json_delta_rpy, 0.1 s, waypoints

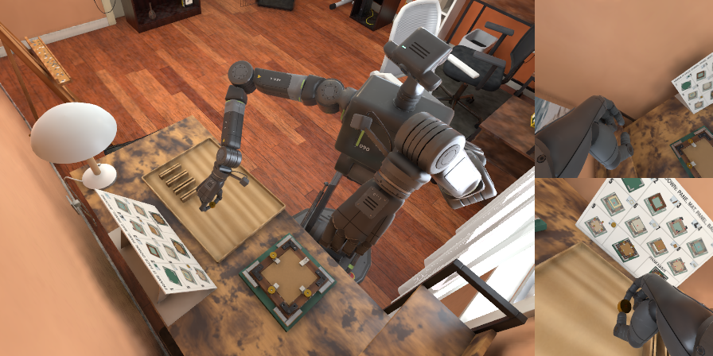R 429 -428 60, 0 0 -100, 99 -17 0, 10, tips 17 29 107, 18 63 108, 7 45 62, -10 42 56, -22 42 51. L 581 34 621, 0 0 -100, -97 25 0, 6, tips 17 -32 106, 18 -62 108, 6 -43 74, -10 -41 66, -22 -39 59. Base. Camera 893 35 1145, -53 -27 -81, -56 82 8

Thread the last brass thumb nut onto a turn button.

{"right": {"position": {"x": -1.4, "y": 20.8, "z": 0.7}, "rotation": {"roll": 0.2, "pitch": 0.0, "yaw": 5.9}, "grip": 0.00, "thumb": {"thumb_x": 0.2, "thumb_y": 4.7, "thumb_z": -2.5}, "index": {"index_x": 1.1, "index_y": -7.1, "index_z": -3.0}, "middle": {"middle_x": 0.0, "middle_y": -0.8, "middle_z": 0.6}, "ring": {"ring_x": -0.2, "ring_y": 0.3, "ring_z": -0.4}, "little": {"little_x": 0.7, "little_y": -0.9, "little_z": 0.8}}, "left": {"position": {"x": 0.1, "y": -0.4, "z": 0.0}, "grip": 0.07, "thumb": {"thumb_x": -0.4, "thumb_y": 0.0, "thumb_z": 0.5}, "index": {"index_x": -0.3, "index_y": 0.4, "index_z": -0.1}, "middle": {"middle_x": 0.0, "middle_y": 0.0, "middle_z": 0.1}, "ring": {"ring_x": -0.1, "ring_y": -1.0, "ring_z": 0.0}, "little": {"little_x": 0.2, "little_y": 0.1, "little_z": 0.0}}, "base": {"forward": 0.1, "left": 0.3, "turn_left": 0.1}}
